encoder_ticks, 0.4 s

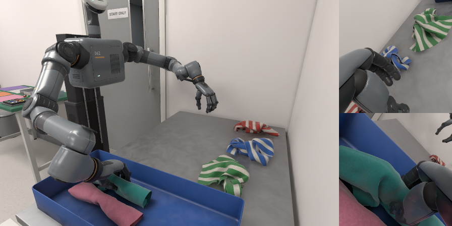R joints 21 43 1 66 90 -97 -99, 520 -395 829, 8 20 -98, -3 98 20, 0, tips 17 44 120, 24 57 123, 6 55 122, -14 59 121. L joints 51 59 -58 107 50 -56 40, 634 141 969, 1 0 -100, -93 38 -1, 44, tips 17 -16 124, 26 -77 124, 6 -77 125, -15 -77 121. Torso joints 693. Base. Camera 920 -754 1260, -45 83 -32, 88 48 0
2285,2541,2055,2799,3066,943,920,0,17,44,120,24,57,123,6,55,122,-14,59,121,2623,2718,1393,3263,2620,1405,2507,44,17,-16,124,26,-77,124,6,-77,125,-15,-77,121,693,0,0,2048

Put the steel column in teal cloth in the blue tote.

2283,2542,2036,2818,3040,956,942,0,22,72,104,22,38,114,6,49,119,-13,54,119,2622,2719,1393,3265,2620,1405,2508,44,17,-17,124,26,-77,124,6,-77,125,-15,-77,121,693,0,0,2048
